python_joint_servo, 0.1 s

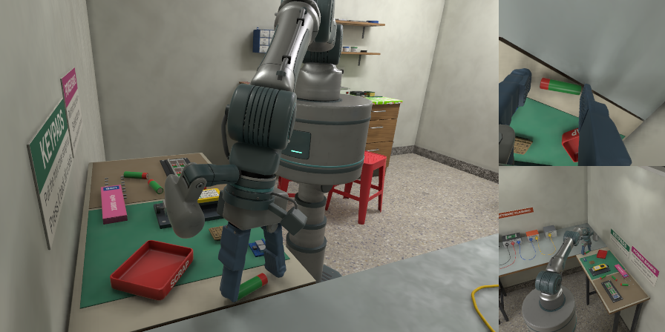R joints -27 77 42 -7 52 127, 745 341 23, 18 -2 -98, 98 -10 18, 77. Torso joints 263. Base. Camera 1015 619 351, -69 -64 -34, -69 72 3
arm.servo_j([-0.475, 1.343, 0.740, -0.122, 0.905, 2.215])
arm.gripper.move(0.077)
torso.move(0.263)
base.move(0.000, 0.000, 0.000)

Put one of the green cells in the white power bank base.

arm.servo_j([-0.476, 1.342, 0.739, -0.122, 0.908, 2.215])
arm.gripper.move(0.059)
